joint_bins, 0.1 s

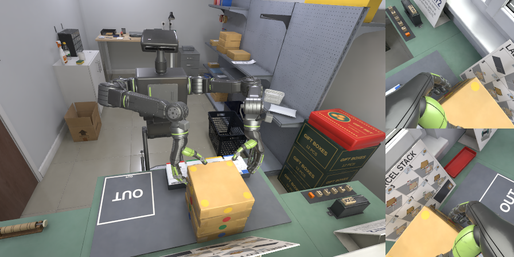R joints 109 5 -101 62 -89 73 -33, 635 51 1097, 33 65 -68, 28 -76 -59, 80, tips 15 0 125, 21 94 125, 4 95 125, -12 95 122, -27 96 107. L joints 109 45 -100 78 -89 73 -57, 633 247 1096, 33 -65 -69, -28 -76 58, 80, tips 15 1 124, 21 -94 125, 4 -95 126, -12 -95 122, -27 -96 107. Torso joints 418. Base. Camera 1087 -100 1612, -79 23 -57, 24 97 6

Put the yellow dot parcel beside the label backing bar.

126 129 127 130 127 126 130 213 128 128 128 128 128 128 128 128 128 128 128 128 128 128 128 126 128 127 129 127 126 129 214 128 128 128 128 128 128 128 128 128 128 128 128 128 128 128 128 128 128 128
